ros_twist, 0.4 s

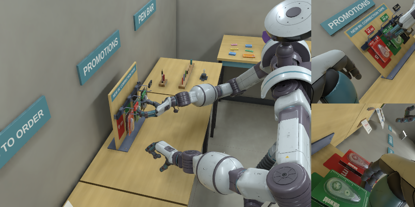R 767 8 197, 100 4 6, -4 100 -2, 96, tips 21 -1 153, 34 116 155, 9 116 154. L 579 374 169, 54 -12 -83, -73 43 -53, 66, tips 21 1 153, 21 -116 155, 9 -55 92. Base. Camera 247 1332 1183, 26 -79 -56, -96 -29 -4

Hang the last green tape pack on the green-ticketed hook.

right_twist: {linear: {x: -0.195, y: -0.072, z: -0.004}, angular: {x: 0.29, y: 0.27, z: -0.12}}
right_gripper: {position: 0.097}
right_thumb: {thumb_x: 0.000, thumb_y: 0.000, thumb_z: 0.000}
right_index: {index_x: 0.000, index_y: 0.000, index_z: 0.000}
right_middle: {middle_x: 0.000, middle_y: 0.000, middle_z: 0.000}
left_twist: {linear: {x: 0.000, y: 0.000, z: 0.000}, angular: {x: 0.00, y: 0.00, z: 0.00}}
left_gripper: {position: 0.066}
left_thumb: {thumb_x: 0.000, thumb_y: 0.000, thumb_z: 0.000}
left_index: {index_x: 0.000, index_y: 0.000, index_z: 0.000}
left_middle: {middle_x: 0.000, middle_y: 0.000, middle_z: 0.000}
cmd_vel: {linear: {x: 0.000, y: 0.000}, angular: {z: 0.000}}
